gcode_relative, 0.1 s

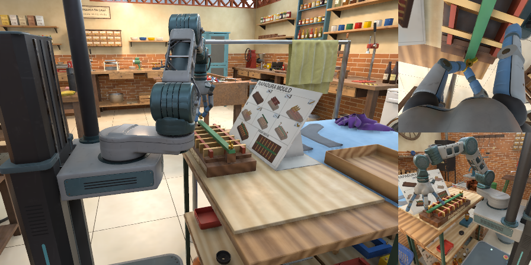R 394 352 911, 3 2 -100, -88 47 -2, 0, tips 0 -9 157, 109 0 150, 0 9 157, -99 0 156. Base. Camera 123 -736 1187, 22 92 -31, 97 -23 -1

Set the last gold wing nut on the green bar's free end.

G91 G1 X0.1 Y0.1 Z-1.5 A-0.2 B0.2 C0.0 S0.0
